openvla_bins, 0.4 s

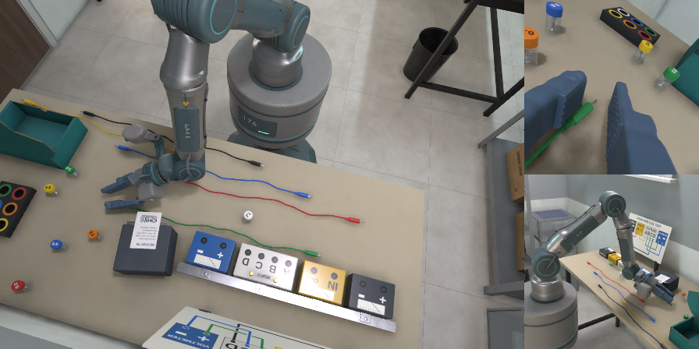R -403 47 828, -92 32 25, -25 -93 28, 27. Base. Camera 830, 4 -42 -91

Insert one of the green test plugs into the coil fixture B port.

130 134 131 127 128 131 75 128 128 128
